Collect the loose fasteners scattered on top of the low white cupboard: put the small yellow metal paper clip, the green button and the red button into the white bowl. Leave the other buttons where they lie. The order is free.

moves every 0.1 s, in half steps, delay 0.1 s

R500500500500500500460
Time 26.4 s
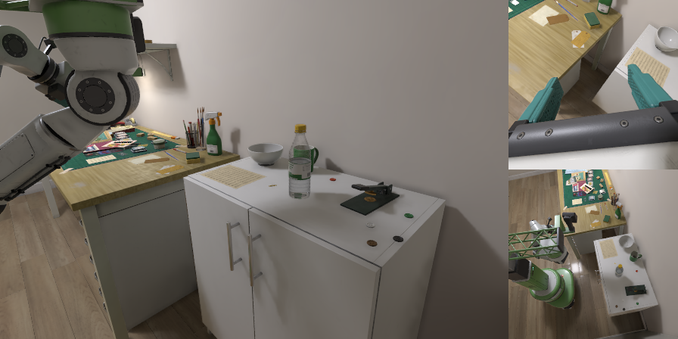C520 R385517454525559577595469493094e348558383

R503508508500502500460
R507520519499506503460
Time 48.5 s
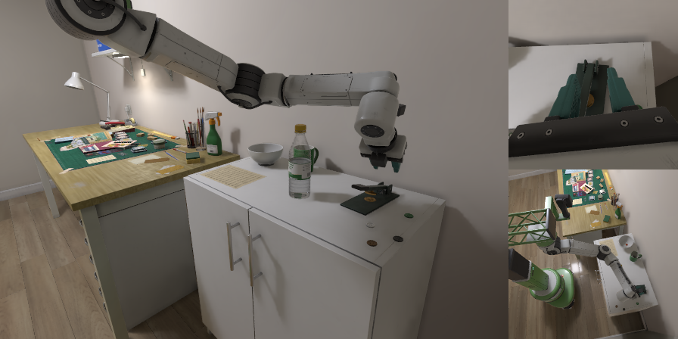C520 R590566426544568559580501439040e496510438

R532562431499506498500e529510423
R523562447499506498500
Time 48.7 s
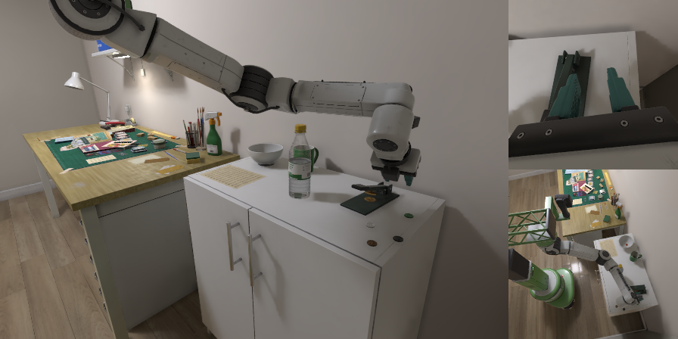C520 R593571419545568557578501438040e500511429

R514552469
R507538485500504500500
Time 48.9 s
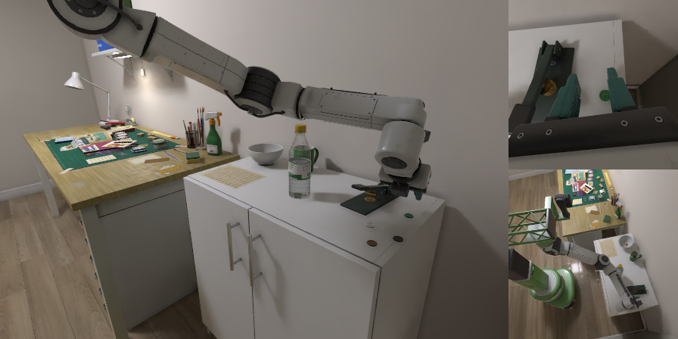C520 R597579411547568556577500436040e503512422

R502520495
hold
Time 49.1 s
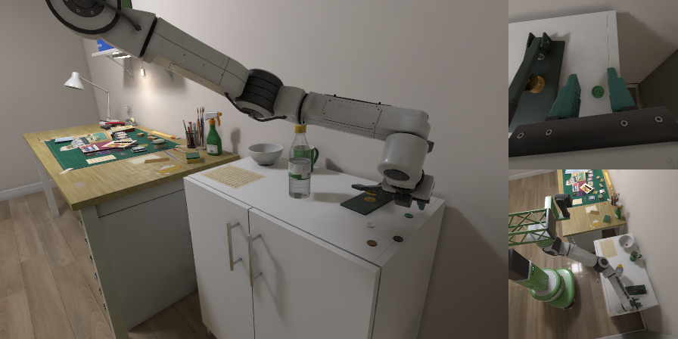C520 R598583409547568556576500435040e503514418

hold
hold
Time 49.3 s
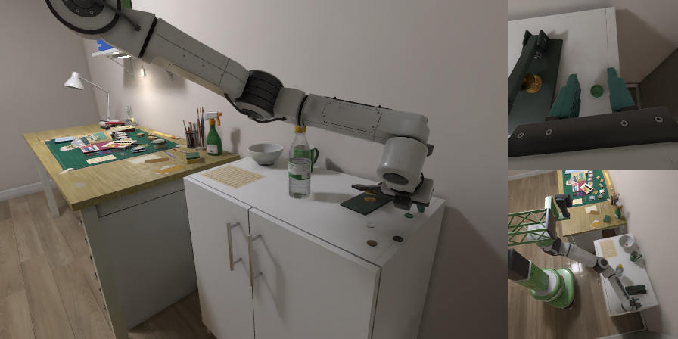C520 R598584409548568556576500435040e503514418

R501510497
R501520496
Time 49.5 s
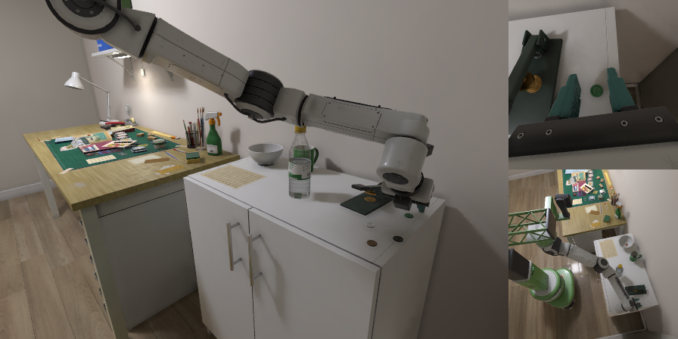C520 R598585409548568555576500435040e503514418

R499522496
R500514500
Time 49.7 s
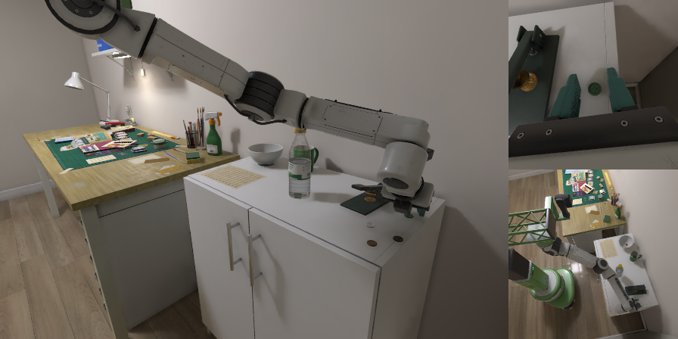C520 R598587408548568555576500434040e503515416

R500508500
R500502500
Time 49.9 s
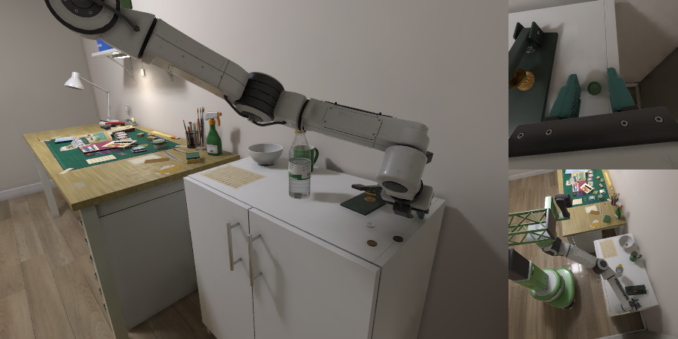C520 R598589409548568555576500435040e503515415

hold
R500498500500500500460
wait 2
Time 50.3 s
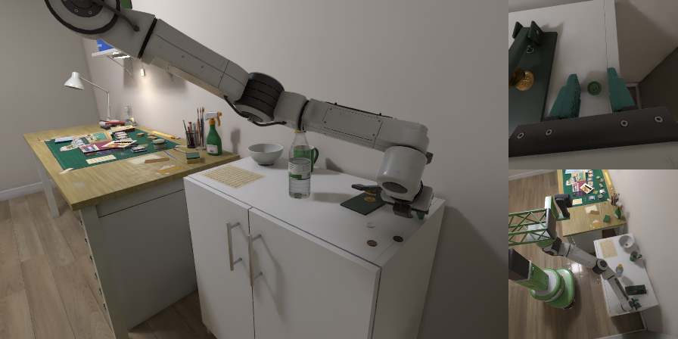C520 R598589409548568555576500435040e503515415

hold
hold
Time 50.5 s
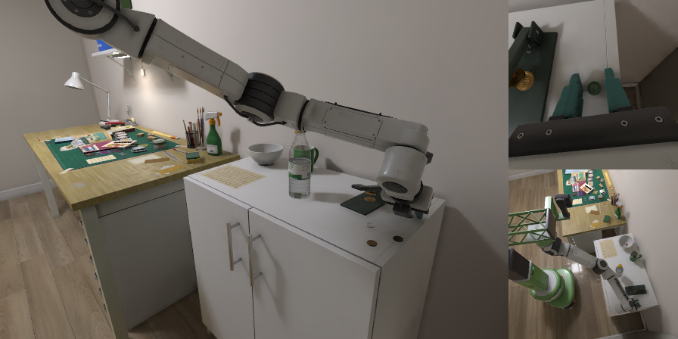C520 R598589409548568555576500435033e503515415

hold
hold
